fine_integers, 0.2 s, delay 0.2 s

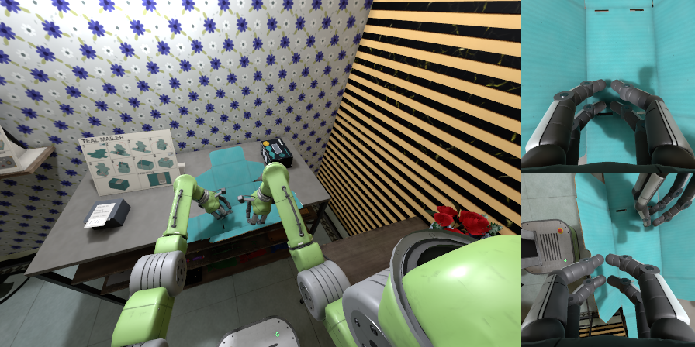R 482 -97 913, 9 30 -95, 99 -8 8, 1, tips 18 -13 144, 18 4 143, -18 6 143, -18 -11 146. L 599 4 827, 0 -50 -87, -100 1 -1, 6, tips 18 11 146, 18 -11 147, -18 -11 147, -18 11 147. Base. Camera 109 -23 1531, 69 -20 -70, -28 -96 0
48230,-9682,91255,-21609,-20227,-4118,115,1793,-1293,14368,1842,422,14329,-1842,568,14342,-1842,-1129,14556,59910,424,82723,19209,-19408,5177,624,1844,1125,14629,1842,-1100,14667,-1842,-1084,14678,-1842,1081,14666,0,0,0

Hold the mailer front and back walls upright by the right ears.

49498,-15750,91429,-21457,-17583,-7043,1471,1794,-1439,14553,1842,1569,14666,-1842,1542,14672,-1842,-1540,14649,58800,-2775,84001,19395,-19522,4766,653,1844,1132,14709,1842,-1092,14670,-1842,-1010,14715,-1842,1201,14815,-5,-14,0
